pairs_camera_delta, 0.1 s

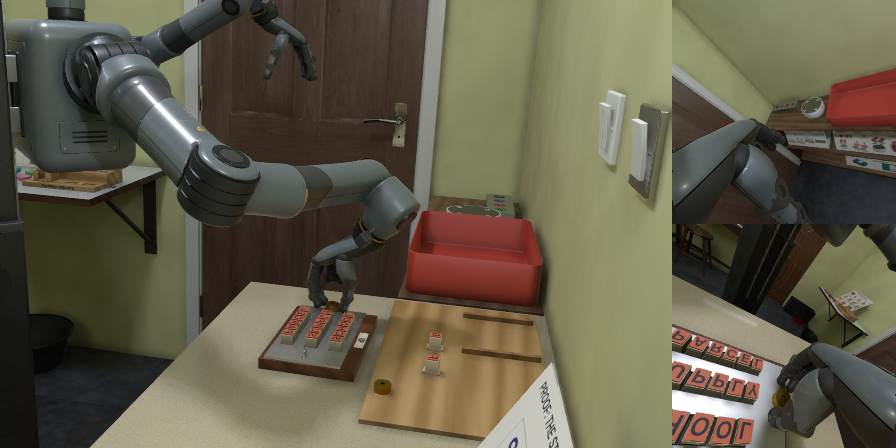R -8 141 1257, -5 97 25, -83 -18 52, 32, tips 17 23 123, 26 71 125, 6 71 125, -13 40 67. L -110 -356 1649, -5 96 26, -83 10 -54, 96, tips 17 13 122, 29 -106 123, 6 -107 125, -18 -107 121. Camera 506, 5 -96 -26

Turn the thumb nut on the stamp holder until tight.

R: position x=+1 y=+1 z=+0 rotation rx=-0.3 ry=+0.6 rz=-0.5 grip=-8 thumb thumb_x=+0 thumb_y=+5 thumb_z=+0 index index_x=+0 index_y=-4 index_z=+0 middle middle_x=+0 middle_y=-6 middle_z=+0 ring ring_x=+0 ring_y=+0 ring_z=+0 | L: position x=+1 y=+0 z=+1
